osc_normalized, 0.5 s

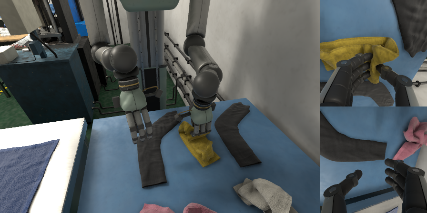R 524 -126 982, 37 6 -93, 92 14 37, 50, tips 0 -35 145, 23 32 146, 0 33 147, -23 33 146. L 475 99 900, -18 7 -98, -98 -8 18, 10, tips 0 14 145, 23 -11 147, 0 -13 147, -23 -11 147. Base. Camera 898 -130 1378, -77 15 -62, 21 98 -2

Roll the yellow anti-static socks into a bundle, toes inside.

[0.001, 0.000, -0.001, 0.000, 0.000, 0.000, 0.21, 0.000, 0.000, 0.000, 0.000, 0.000, 0.000, 0.000, 0.000, 0.000, 0.000, 0.000, 0.000, 0.097, -0.012, -0.030, 0.216, 0.238, 0.092, 0.88, 0.000, 0.000, 0.000, 0.000, 0.000, 0.000, 0.000, 0.000, 0.000, 0.000, 0.000, 0.000, 0.000, 0.000, 0.000]
